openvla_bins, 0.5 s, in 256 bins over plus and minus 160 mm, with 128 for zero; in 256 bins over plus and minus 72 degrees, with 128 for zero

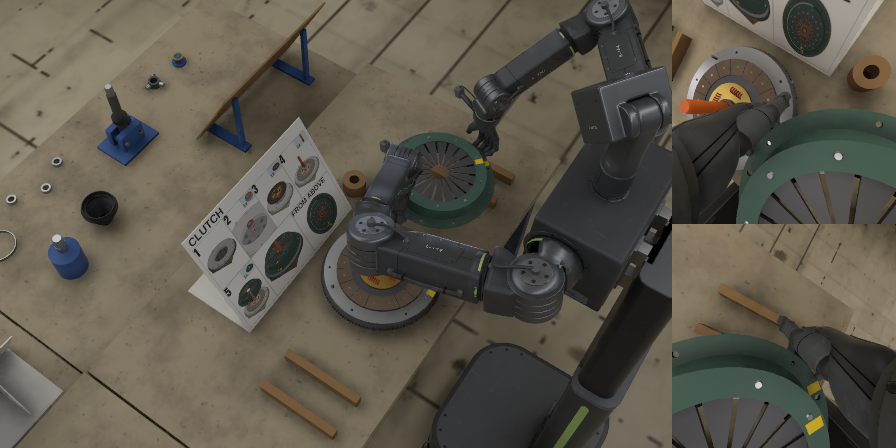R 319 -176 1997, -48 76 44, 59 -9 80, 0, tips 54 80 67, 19 67 87, 4 70 93, -11 68 89, -27 58 77. L 163 -59 1932, 49 4 87, 58 -76 -29, 0, tips 54 -80 67, 19 -68 87, 4 -70 93, -11 -68 89, -26 -58 76. Base. Camera 1752, -2 -53 -85

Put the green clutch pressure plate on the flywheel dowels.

101 187 67 129 145 155 0 128 128 128 128 128 128 128 128 128 128 126 127 128 128 128 78 149 92 128 145 154 0 128 128 128 128 128 128 128 128 128 128 130 128 128 128 128 128 128 128
